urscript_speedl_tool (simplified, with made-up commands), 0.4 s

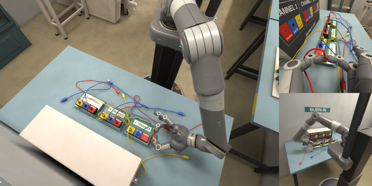R 83 749 190, -80 52 30, 34 -3 94, 7, tips 0 -18 158, 30 94 176, 0 13 160, -30 95 176. Base. Camera 839, 1 87 49, 100 -1 0

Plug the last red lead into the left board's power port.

speedl(in_tool([-0.005, -0.003, 0.012, 0.00, 0.01, 0.02]), a=5)
rq_move(255)
set_thumb([0.000, -0.005, 0.000])
set_index([0.000, 0.000, 0.000])
set_middle([0.000, 0.002, 0.002])
set_ring([0.000, 0.000, 0.000])
set_base([0.000, 0.000, 0.000])
